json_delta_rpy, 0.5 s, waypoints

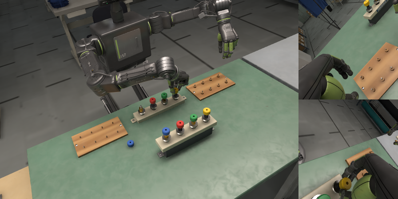R 487 17 79, -1 0 -100, -41 91 0, 21, tips 15 27 124, 24 62 126, 6 62 125, -10 40 65, -21 39 59. L 489 312 150, 0 0 -100, -93 36 0, 37, tips 16 -21 124, 23 -73 126, 6 -73 125, -10 -40 66, -21 -39 59. Base. Camera 1113 -468 743, -65 35 -67, 55 83 -10

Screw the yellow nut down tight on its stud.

{"right": {"position": {"x": 0.5, "y": -1.6, "z": -0.2}, "rotation": {"roll": -0.4, "pitch": -0.5, "yaw": -55.3}, "grip": 0.04, "thumb": {"thumb_x": 1.7, "thumb_y": 17.4, "thumb_z": -5.2}, "index": {"index_x": -1.8, "index_y": -11.5, "index_z": -4.2}, "middle": {"middle_x": -0.8, "middle_y": -8.6, "middle_z": -3.6}, "ring": {"ring_x": 0.1, "ring_y": -0.3, "ring_z": -5.2}, "little": {"little_x": 0.8, "little_y": 0.0, "little_z": -3.6}}, "left": {"position": {"x": 0.0, "y": 0.1, "z": -0.2}, "rotation": {"roll": 0.0, "pitch": -0.1, "yaw": 0.0}, "thumb": {"thumb_x": -0.1, "thumb_y": -0.1, "thumb_z": 0.0}, "index": {"index_x": 0.5, "index_y": -0.7, "index_z": 0.0}, "middle": {"middle_x": -0.5, "middle_y": -0.2, "middle_z": -0.4}, "ring": {"ring_x": -0.1, "ring_y": 0.2, "ring_z": 0.3}, "little": {"little_x": 0.3, "little_y": 0.0, "little_z": 0.0}}, "base": {"forward": 0.0, "left": -0.4, "turn_left": 0.0}}
